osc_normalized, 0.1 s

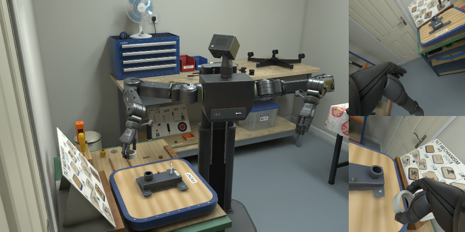R 359 -524 184, -1 0 -100, 87 -50 0, 49, tips 13 9 105, 20 70 105, 5 71 105, -9 35 47, -18 35 42. L 430 251 292, 0 0 -100, -71 70 0, 81, tips 13 10 103, 18 -89 104, 3 -90 105, -11 -90 102, -24 -88 86. Base. Camera 1708 -471 890, -93 10 -36, 12 99 -1

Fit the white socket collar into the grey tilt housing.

[0.120, 0.079, -0.010, -0.010, 0.001, 0.076, 0.15, 0.000, 0.000, 0.000, 0.000, 0.000, 0.000, 0.000, 0.000, 0.000, 0.000, 0.000, 0.000, 0.000, 0.000, 0.000, 0.002, 0.000, -0.001, 0.000, 0.000, 0.000, -1.00, 0.000, 0.000, 0.000, 0.000, 0.000, 0.000, 0.000, 0.000, 0.000, 0.000, 0.000, 0.000, 0.000, 0.000, 0.000, 0.000, 0.000, 0.000]
